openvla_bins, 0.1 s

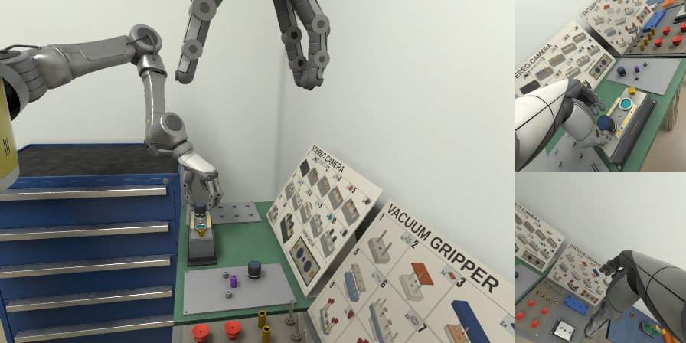R -10 -100 325, -4 95 32, 98 -2 19, 104, tips 9 -10 133, 25 112 135, 7 113 135, -11 113 131. L -162 92 929, -4 95 31, -96 -13 26, 40, tips 14 -22 134, 26 -79 135, 6 -78 135, -11 -44 71. Base. Camera 509, 4 -95 -32

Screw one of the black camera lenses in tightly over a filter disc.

128 128 129 128 128 128 255 128 128 128 128 128 128 128 128 128 128 128 128 127 128 129 131 87 115 99 128 128 128 128 128 128 128 128 128 128 128 128 128 128 128
